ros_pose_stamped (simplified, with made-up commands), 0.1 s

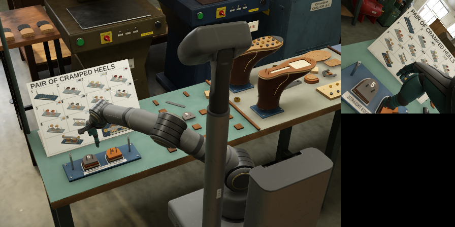R 527 322 121, 0 0 -100, 100 1 0, 62, tips 13 2 105, 18 76 105, 4 77 105. Base. Camera -726 586 1133, 74 -34 -59, -43 -90 -2
pose: {position: {x: 0.5273, y: 0.3220, z: 0.1212}, orientation: {x: -0.703, y: -0.711, z: -0.001, w: 0.002}}
gripper: {position: 0.0622}
thumb: {thumb_x: 0.0129, thumb_y: 0.0018, thumb_z: 0.1045}
index: {index_x: 0.0177, index_y: 0.0765, index_z: 0.1055}
middle: {middle_x: 0.0037, middle_y: 0.0768, middle_z: 0.1055}
base: {forward: 0.0000, left: 0.0000, turn_left: 0.000}

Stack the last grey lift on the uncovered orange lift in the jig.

pose: {position: {x: 0.5420, y: 0.2604, z: 0.1280}, orientation: {x: -0.703, y: -0.711, z: 0.001, w: 0.001}}
gripper: {position: 0.0621}
thumb: {thumb_x: 0.0130, thumb_y: 0.0023, thumb_z: 0.1045}
index: {index_x: 0.0176, index_y: 0.0767, index_z: 0.1054}
middle: {middle_x: 0.0038, middle_y: 0.0770, middle_z: 0.1055}
base: {forward: 0.0000, left: -0.0001, turn_left: 0.000}
